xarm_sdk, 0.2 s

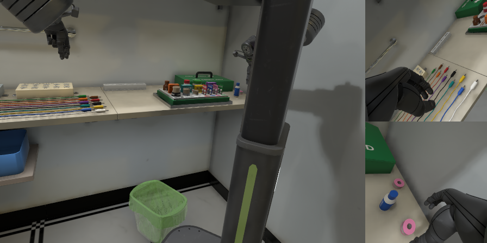R 63 -616 902, 1 1 -100, -22 -97 -1, 71, tips 12 -3 104, 20 80 106, 5 81 105, -8 33 55, -18 33 50. L 539 98 1013, 0 0 -100, -64 77 0, 9, tips 13 -28 104, 20 -50 105, 5 -50 105, -8 -34 55, -18 -33 50. Base. Camera -168 627 1107, 41 -84 -35, -89 -46 7
right.set_servo_cartesian([63.4, -615.6, 902.1, -179.5, -0.2, -13.0])
right.set_gripper_position(746)
right.move_thumb(12.1, -2.6, 104.4)
right.move_index(19.9, 80.5, 105.7)
right.move_middle(4.9, 80.9, 104.9)
right.move_ring(-8.2, 33.4, 55.2)
right.move_little(-18.0, 32.7, 50.4)
left.set_servo_cartesian([538.7, 97.5, 1013.2, -179.9, 0.0, -140.0])
left.set_gripper_position(99)
left.move_thumb(12.7, -28.4, 104.3)
left.move_index(20.4, -50.3, 105.2)
left.move_middle(5.2, -50.4, 105.5)
left.move_ring(-8.3, -34.1, 55.3)
left.move_little(-18.1, -33.0, 49.9)
base.move(0.0, 0.0, 0.0)

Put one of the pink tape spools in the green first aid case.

right.set_servo_cartesian([50.4, -625.7, 873.2, -179.9, 0.2, -21.2])
right.set_gripper_position(747)
right.move_thumb(12.2, -2.6, 104.4)
right.move_index(19.8, 81.0, 105.6)
right.move_middle(4.9, 81.0, 104.9)
right.move_ring(-8.2, 33.4, 54.8)
right.move_little(-17.5, 32.6, 50.2)
left.set_servo_cartesian([538.9, 97.5, 1013.0, -179.9, 0.0, -140.0])
left.set_gripper_position(100)
left.move_thumb(12.9, -28.5, 104.3)
left.move_index(20.4, -50.3, 105.1)
left.move_middle(4.5, -51.0, 105.5)
left.move_little(-17.9, -33.0, 50.0)
